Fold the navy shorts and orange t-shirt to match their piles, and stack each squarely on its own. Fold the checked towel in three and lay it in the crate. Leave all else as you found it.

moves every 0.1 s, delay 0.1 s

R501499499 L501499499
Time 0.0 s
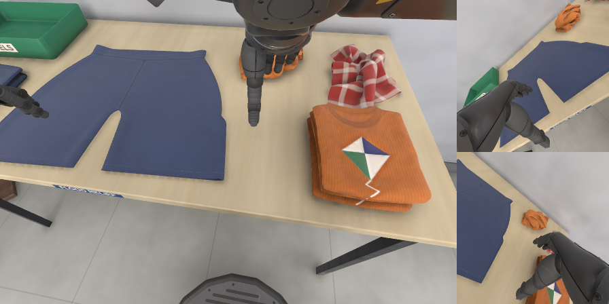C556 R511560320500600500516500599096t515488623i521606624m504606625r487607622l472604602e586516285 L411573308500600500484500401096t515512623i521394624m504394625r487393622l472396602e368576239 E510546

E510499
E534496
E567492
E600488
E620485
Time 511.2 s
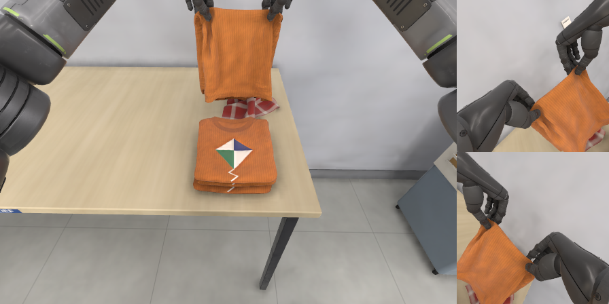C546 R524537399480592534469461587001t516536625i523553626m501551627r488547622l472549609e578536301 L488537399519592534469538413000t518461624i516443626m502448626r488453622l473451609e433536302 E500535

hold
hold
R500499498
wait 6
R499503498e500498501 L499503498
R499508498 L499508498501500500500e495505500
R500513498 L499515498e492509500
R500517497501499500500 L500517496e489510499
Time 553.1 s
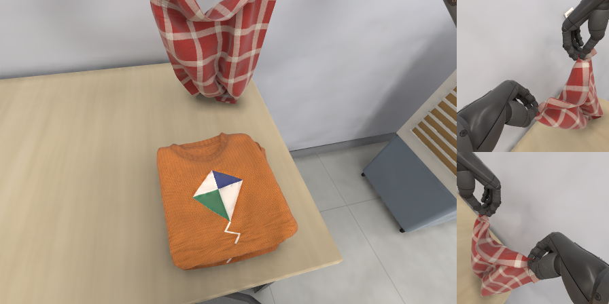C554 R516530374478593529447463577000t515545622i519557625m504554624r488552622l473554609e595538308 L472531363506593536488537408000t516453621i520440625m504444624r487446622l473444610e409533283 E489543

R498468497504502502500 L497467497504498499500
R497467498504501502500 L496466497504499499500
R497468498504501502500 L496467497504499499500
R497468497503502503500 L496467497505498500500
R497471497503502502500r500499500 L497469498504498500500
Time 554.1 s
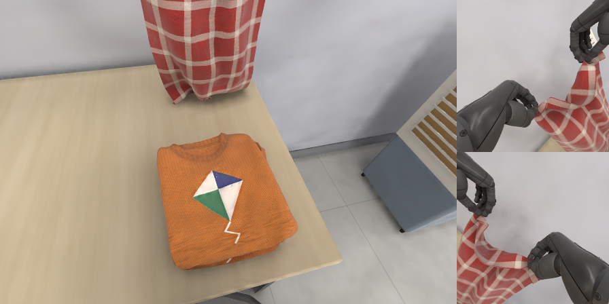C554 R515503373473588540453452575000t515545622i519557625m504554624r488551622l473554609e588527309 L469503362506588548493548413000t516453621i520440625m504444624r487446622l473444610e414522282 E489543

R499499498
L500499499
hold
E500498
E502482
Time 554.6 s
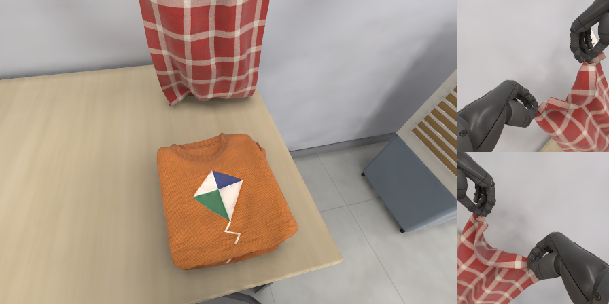C554 R514503373473588540454452574000t515545622i519557625m504554624r488551622l472553609e587527309 L469503362505588548493548413000t516453621i520440625m504444624r487446622l473444610e414521282 E489543

E505454
E509427
E511416
E509427
hold
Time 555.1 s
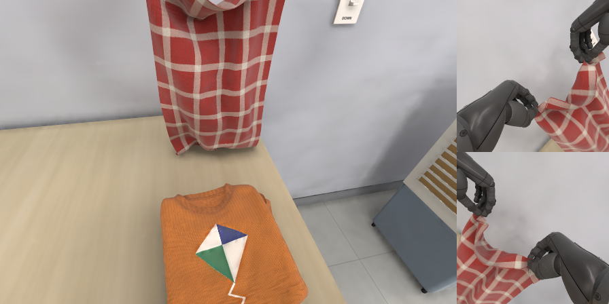C540 R518507370474588541456452576000t515545622i519557625m504554624r488551622l472553609e590532304 L473507361507588548491548413000t516453621i520440625m504444624r487446622l473444610e415526282 E490529

hold
hold
hold
hold
hold
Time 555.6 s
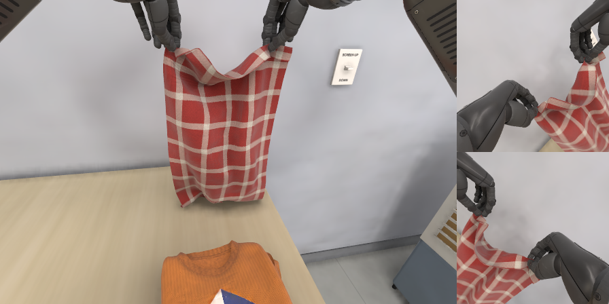C531 R521511369475588541457452576000t515545622i519557625m504554624r488551622l472553609e591535302 L475511360508588548489548413000t516453621i520440625m504444624r487446622l473444610e417529282 E491520

hold
hold
hold
hold
R499496498 L497496497
R499493497 L495494496501500500500
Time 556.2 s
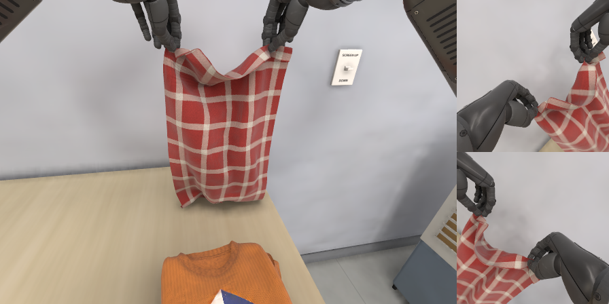C531 R521511369475588541457452576000t515545622i519557625m504554624r488551622l472553609e591535302 L475510360507588548489548413000t516453621i520440625m504444624r487446622l473444610e417529282 E491520

R498490495501500501500 L492490495
R498489495502501501500 L490488494502499500500
R498487495 L489487493e494493494
R498487495502501500500 L489488493502499499500
R498487494502501501500 L489487493502499499500
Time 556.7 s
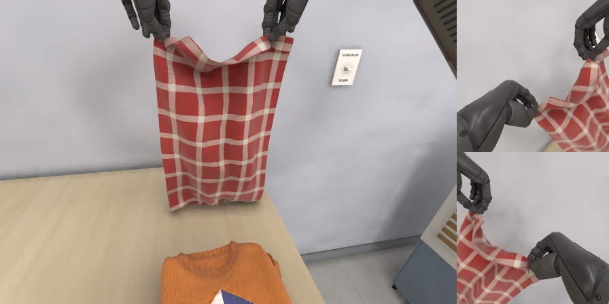C531 R520505368475587543458450576000t515545622i519557625m504554624r488551622l472553609e590533301 L471505358507587550490550414000t516453621i520440625m504444624r487446622l473444610e414527280 E491520

R498488495 L489488493502499500500
R498487495502500501500 L490487493
R498487495e499492497 L490487493502500500500
R499488495502501501500 L490488494502499500500
R499490495 L491490495502499500500
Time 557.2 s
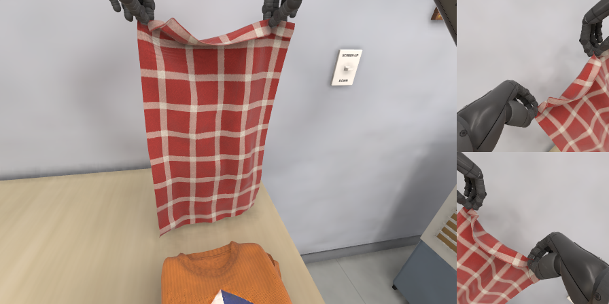C531 R520499366474585546460447575000t515545622i519557625m504554624r488551622l472553609e589529300 L465499355507585553491553416000t516453621i520440625m504444624r487446622l473444610e411525277 E491520

R499492496 L494493496
R499494498501500500500 L496495497
L498497497
R500498498 L499498498
hold
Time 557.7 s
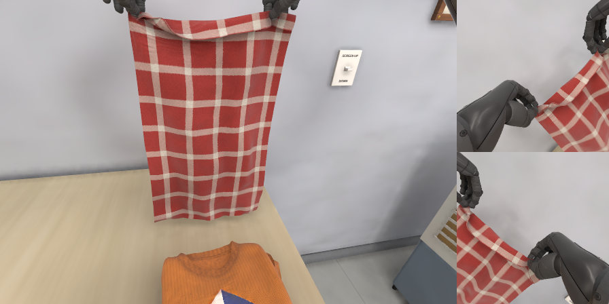C531 R519497365473584547461446574000t515545622i519557625m504554624r488551622l472553609e589528300 L463497354506584554492554416000t516453621i520440625m504444624r487446622l473444610e410524277 E491520

hold
hold
hold
hold
hold
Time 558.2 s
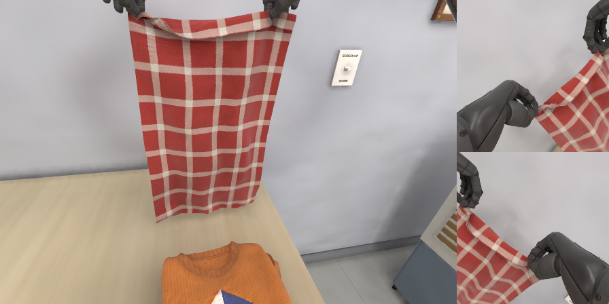C531 R519497365473584547461446574000t515545622i519557625m504554624r488551622l472553609e589528300 L463497354506584554492554416000t516453621i520440625m504444624r487446622l473444610e410524277 E491520

hold
hold
hold
hold
hold
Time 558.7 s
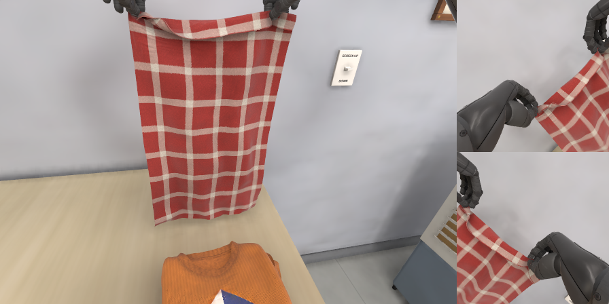C531 R519497365473584547461446574000t515545622i519557625m504554624r488551622l472553609e589528300 L463497354506584554492554416000t516453621i520440625m504444624r487446622l473444610e410524277 E491520

hold
hold
hold
hold
B500501500
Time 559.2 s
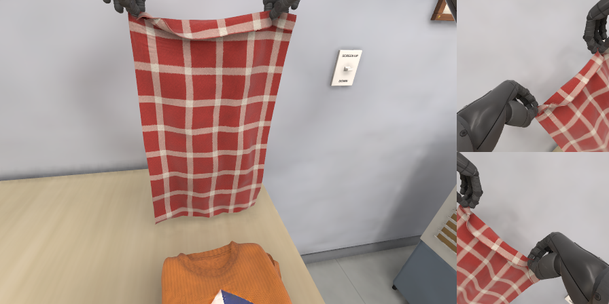C531 R519497365473584547461446574000t515545622i519557625m504554624r488551622l472553609e589528300 L463497354506584554492554416000t516453621i520440625m504444624r487446622l473444610e410524277 E491520

B499506500
R499499499 B498513500
B498520500
B497527501
B496534501
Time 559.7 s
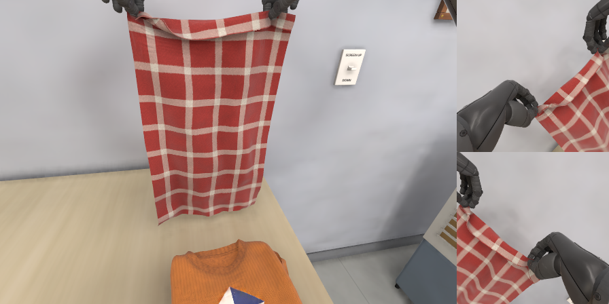C531 R519497365473584547461446574000t515545622i519557625m504554624r488551622l472553609e587528300 L463497354506584554492554416000t516453621i520440625m504444624r487446622l473444610e409524276 E491520

B495541501
B494547501
B494552501
B493556501
B493561501
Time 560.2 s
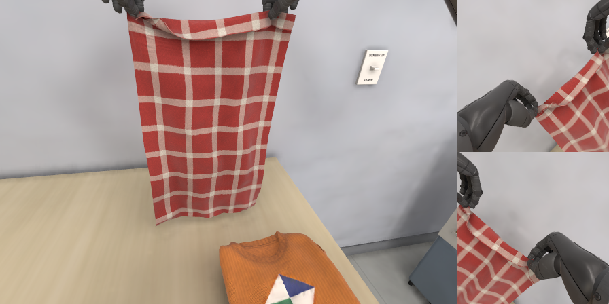C531 R519497365473584547461446574000t515545622i519557625m504554624r488551622l472553609e591528301 L463497354506584554492554416000t516453621i520440625m504444624r487446622l473444610e412524277 E491520

B492564501
B492568502
B492571502
B492572502
B491574501
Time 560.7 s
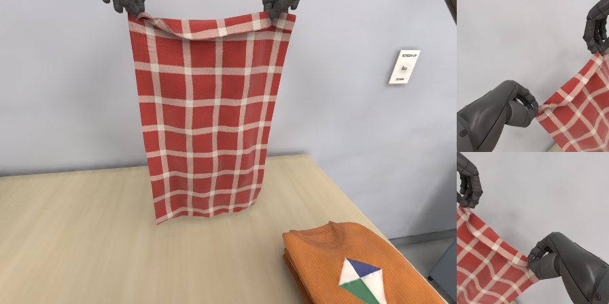C531 R519497365473584547461446574000t515545622i519557625m504554624r488551622l472553609e592528301 L463497354506584554492554416000t516453621i520440625m504444624r487446622l473444610e414524278 E491520

B491573501
B491573501
B491572502
B492569502
B492566502
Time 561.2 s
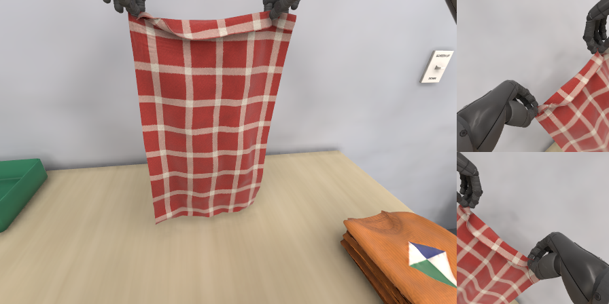C531 R519497365474584547461446574000t515545622i519557625m504554624r488551622l472553609e593528301 L463497354506584554492554416000t516453621i520440625m504444624r487446622l473444610e414524278 E491520

B492564501
B493558501
B494555501
B494549501
B495544501
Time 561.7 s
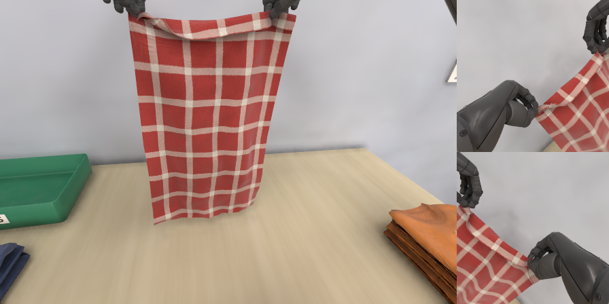C531 R519497365474584547461446574000t515545622i519557625m504554624r488551622l472553609e592528301 L463497354507584554492554416000t516453621i520440625m504444624r487446622l473444610e413524278 E491520

B496537501
L503498499 B496531501
B497524500
B498517500
B499510500
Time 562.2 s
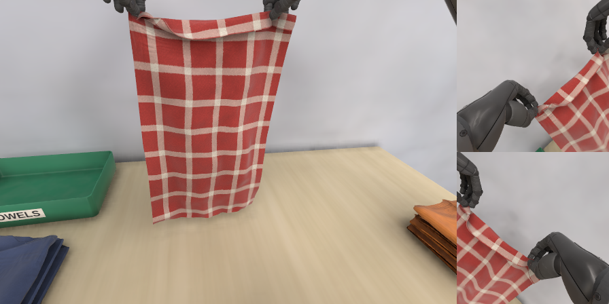C531 R519497365474584547460446574000t515545622i519557625m504554624r488551622l472553609e590528300 L464497354507584554492554416000t516453621i520440625m504444624r487446622l473444610e412524277 E491520

hold
hold
hold
hold
hold
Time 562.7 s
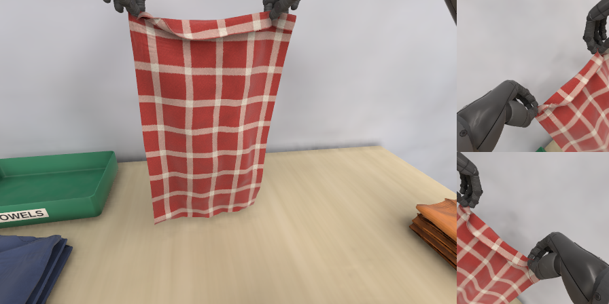C531 R519497365473584547461446574000t515545622i519557625m504554624r488551622l472553609e588528300 L463497354506584554491554416000t516453621i520440625m504444624r487446622l473444610e410524277 E491520

hold
hold
hold
hold
E501501
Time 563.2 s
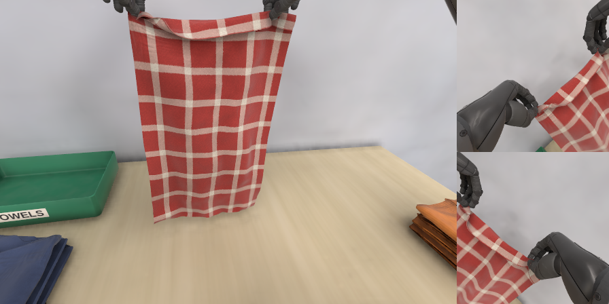C531 R519497365473584547461446574000t515545622i519557625m504554624r488551622l472553609e589528300 L463497354506584554492554416000t516453621i520440625m504444624r487446622l473444610e410524277 E491520

E508513
E520536
E532557
E535562
E526546
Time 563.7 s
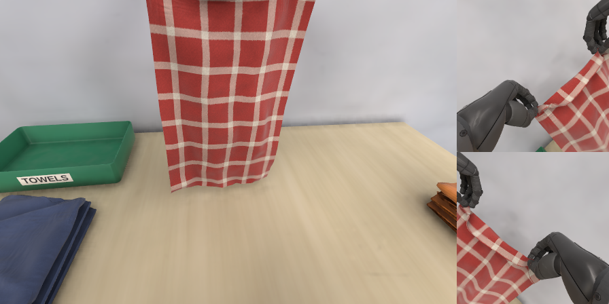C539 R531494364478584549467446577000t515545622i519557625m504554624r488551622l472553609e594525293 L474494358511584553485554417000t516453621i520440625m504444624r487446622l473444610e415521285 E496529

hold
hold
hold
hold
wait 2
R496499503 L496499503
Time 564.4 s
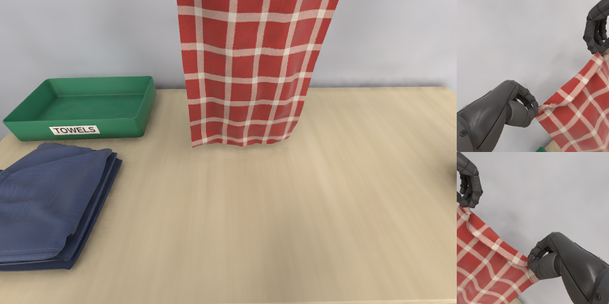C546 R540492363481584551472446579000t515545622i519557625m504554624r488551622l472553609e598522288 L483492360514584552479554419000t516453621i520440625m504444624r487446622l473444610e419519292 E500536

R492499509 L491499509
R487499516 L486499517
R483499521 L483500521
R482500523500501500500 L482500523
R483500523 L482500523
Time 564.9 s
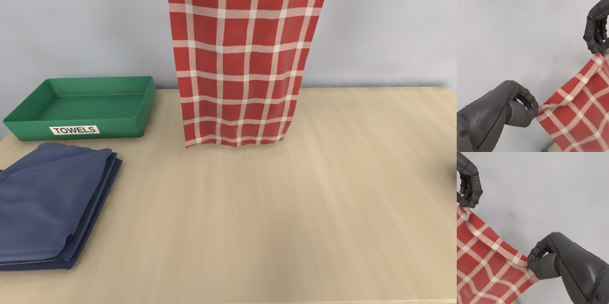C546 R534492371481584550472446580000t515545622i519557625m504554624r488551622l472553609e592521291 L477492368515584552479554418000t516453621i520440625m504444624r487446622l473444610e419520293 E500536

R485499523 L484500523501501500500
R487500523 L485501524
R488501525501501500500 L487501526
R489502526 L489502526
R493503526 L492502526500501500500
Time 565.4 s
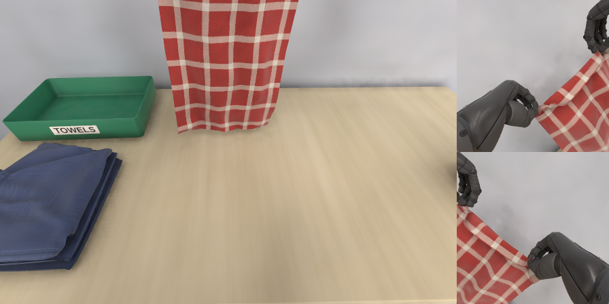C546 R527493384482584551473446580000t515545622i519557625m504554624r488551622l472553609e580519295 L469493382515584552478554419000t516453621i520440625m504444624r487446622l473444610e421521294 E500536

R496505526 L494504526
R498511523501501500500 L497508524
R499516519 L499514520
R501519508500501500500 L500519512
R501519496499500501500 L501520502
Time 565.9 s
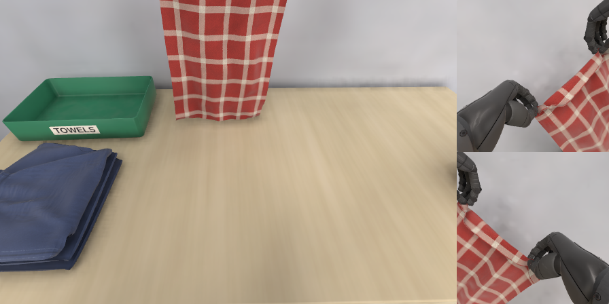C547 R525499396482584551474446580000t515545622i519557625m504554624r488551622l472553609e569519297 L467498395516584551477554419000t516453621i520440625m504444624r487446622l473444610e429521296 E500536

R501516483499500500500e527514500 L500516489499500500500e480514502
R501513475498500500500 L500513478498500500500
R500510471498500500500 L500511472498499499500
R500513473498500500500 L500513471498499500500
R500515475498501500500 L500515474498499500500
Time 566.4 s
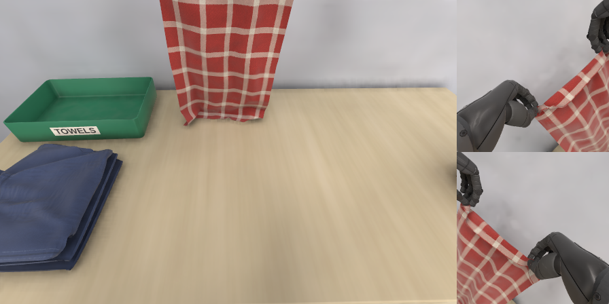C546 R525507387482585549474448581000t515545622i519557625m504554624r488551622l472553609e581526298 L467507387516585550478552418000t516453621i520440625m504444624r487446622l473444610e418529296 E500536

R501517476497501500500 L501516475497499500500
R500517476497501500500 L501517475
R500517476498501500500 L501516475498499500500
R500516476498501499500 L500517476498499501500e484508494
R500517476498501499500e515506494 L500518476497499501500
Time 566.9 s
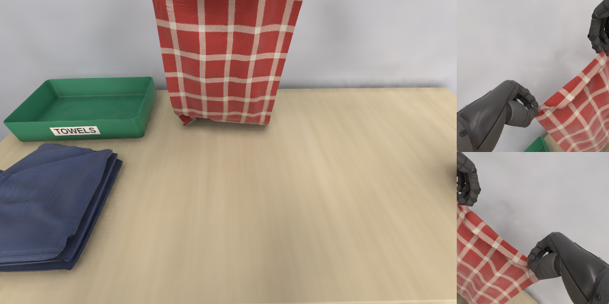C546 R526517375484587547476451584000t515545622i519557625m504554624r488551622l472553609e592533296 L468516374515587548480550416000t516453621i520440625m504444624r487446622l473444610e408536294 E500536

R500518476498501500500 L500519476497499500500
R501517476498501500500 L501518476498499500500
R501519477497501500500 L501518477498499500500
R500519478497501499500 L501518477497499500500
R500518478497500500500 L500518477497500500500
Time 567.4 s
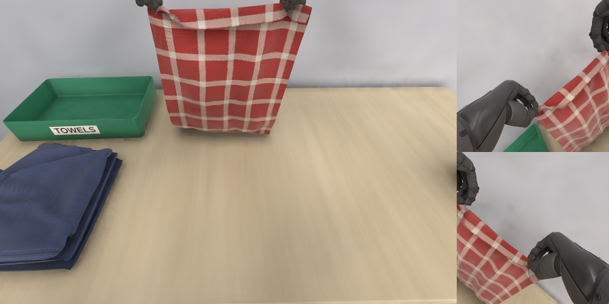C546 R526527363485589544478454586000t515545622i519557625m504554624r488551622l472553609e600536293 L468526362513589545481546413000t516453621i520440625m504444624r487446622l473444610e400541290 E500536

R500518478497500500500 L500519477497500500500
R500519478497500500500 L500519478497500500500
R500519478497500500500 L500519478497500501500
R500519478497500500500 L501519478497500501500
R501520478497500500500 L501519477497500500500
